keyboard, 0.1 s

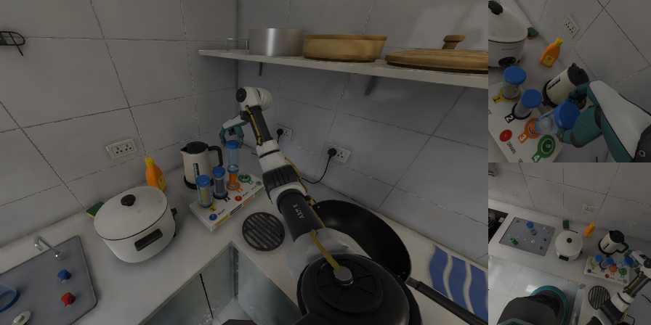R -42 367 649, 1 100 0, -94 1 35, 50, tips 15 14 124, 24 78 125, 6 79 125, -10 42 56, -22 42 51. Base. Head -45 34. Camera 1465, 1 58 81, 100 -2 0

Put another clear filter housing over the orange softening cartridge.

> f16 x15
